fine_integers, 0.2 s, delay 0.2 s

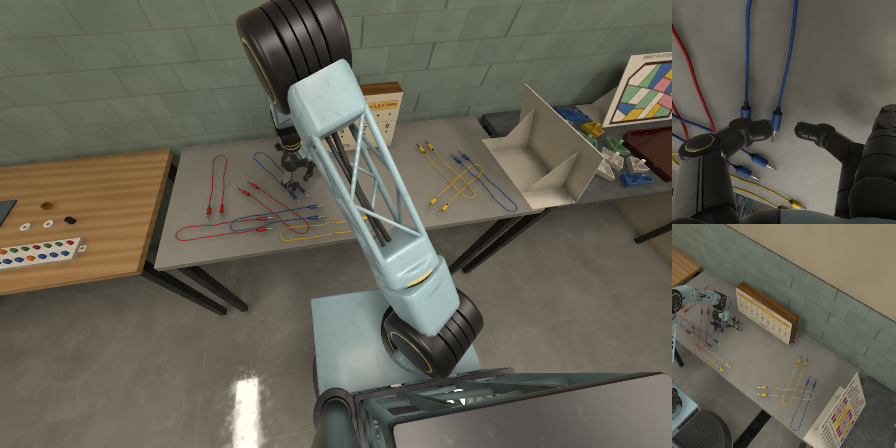R 683 236 34, -5 -5 -100, 65 -76 1, 26, tips 0 -26 158, 30 123 159, 0 23 160, -30 123 159. Base. Camera 8 194 781, 52 -8 -85, -14 -99 0
68318,23630,3436,29166,10698,-1026,2601,0,-2587,15766,3034,12287,15869,0,2344,16039,-3034,12274,15881,0,0,0

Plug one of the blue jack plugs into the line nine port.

68094,23631,2303,29109,11068,-1051,2610,0,-2618,15794,3034,12534,15628,0,2355,16031,-3034,12484,15684,5,0,0
